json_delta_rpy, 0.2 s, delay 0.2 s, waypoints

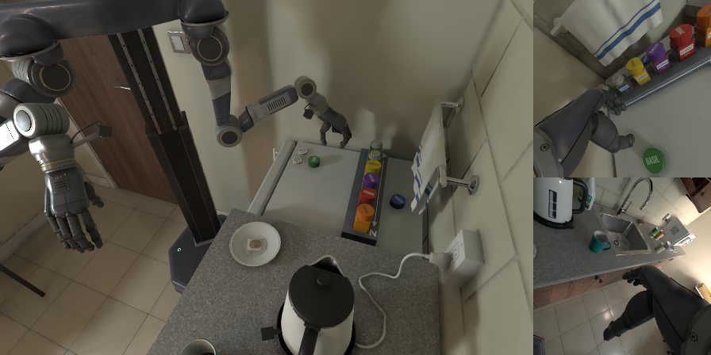R 425 -159 302, 0 0 -100, 100 0 0, 96, tips 15 -12 123, 21 106 124, 4 106 125, -13 107 122, -28 104 102. L 195 573 129, 1 0 -100, -55 -83 -1, 47, tips 15 -15 124, 24 -78 126, 6 -77 125, -10 -41 62, -22 -40 56. Base. Camera 910 113 791, -68 18 -71, 32 94 -7

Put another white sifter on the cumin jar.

{"right": {"position": {"x": -0.2, "y": -0.3, "z": 0.0}, "rotation": {"roll": 0.0, "pitch": -0.1, "yaw": 0.0}}, "left": {"position": {"x": -102.0, "y": -47.2, "z": -30.8}, "rotation": {"roll": -0.1, "pitch": 0.4, "yaw": 40.9}, "thumb": {"thumb_x": -0.2, "thumb_y": -0.2, "thumb_z": 0.0}, "index": {"index_x": 0.0, "index_y": 0.4, "index_z": 0.0}, "middle": {"middle_x": 0.8, "middle_y": -0.8, "middle_z": 0.0}, "ring": {"ring_x": -0.1, "ring_y": 0.2, "ring_z": 2.1}, "little": {"little_x": 0.7, "little_y": 1.2, "little_z": 3.0}}, "base": {"forward": 0.3, "left": 0.0, "turn_left": -0.1}}
